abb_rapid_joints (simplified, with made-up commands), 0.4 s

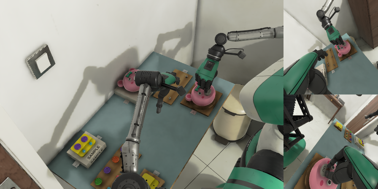R joints 101 84 -104 111 126 -65 -76, 392 -275 86, 0 5 -100, -1 100 5, 2, tips 15 33 125, 17 56 126, 6 44 67, -10 41 60, -22 41 55. L joints 95 30 -74 99 99 -69 -15, 455 -51 224, 0 0 -100, -11 99 0, 96, tips 15 28 114, 21 -121 114, 4 -123 115, -13 -122 111, -28 -117 92. Torso joints 227. Base. Camera 107 513 1044, 41 -49 -77, -82 -57 -7
T_ROB_R: MoveAbsJ [101.2,84.3,-104.5,111.0,125.6,-64.9,-76.1], v10, fine, tool0;
T_ROB_R: g_MoveTo 1.7;
T_ROB_R: Set_thumb [15.1,33.2,124.9];
T_ROB_R: Set_index [16.6,55.8,126.3];
T_ROB_R: Set_middle [6.1,44.1,67.4];
T_ROB_R: Set_ring [-9.7,40.7,60.4];
T_ROB_R: Set_little [-21.5,40.6,54.6];
T_ROB_L: MoveAbsJ [94.8,29.6,-73.8,99.4,98.8,-69.1,-15.1], v10, fine, tool0;
T_ROB_L: g_MoveTo 96.0;
T_ROB_L: Set_thumb [15.3,28.4,113.6];
T_ROB_L: Set_index [21.4,-121.5,113.8];
T_ROB_L: Set_middle [4.2,-122.6,115.3];
T_ROB_L: Set_ring [-12.8,-122.5,111.4];
T_ROB_L: Set_little [-28.3,-117.1,92.2];
Set_torso [227.2];
Set_base [0.0,0.0,0.0];

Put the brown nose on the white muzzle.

T_ROB_R: MoveAbsJ [101.4,84.6,-104.2,111.2,125.6,-65.4,-75.8], v10, fine, tool0;
T_ROB_R: g_MoveTo 0.0;
T_ROB_R: Set_thumb [15.9,39.4,123.4];
T_ROB_R: Set_index [17.0,50.6,124.6];
T_ROB_R: Set_middle [6.1,44.1,67.2];
T_ROB_R: Set_ring [-9.9,40.5,60.5];
T_ROB_R: Set_little [-21.2,40.1,54.8];
T_ROB_L: g_MoveTo 95.8;
T_ROB_L: Set_thumb [15.2,28.6,113.4];
T_ROB_L: Set_ring [-12.7,-122.3,111.5];
T_ROB_L: Set_little [-28.5,-118.2,91.4];
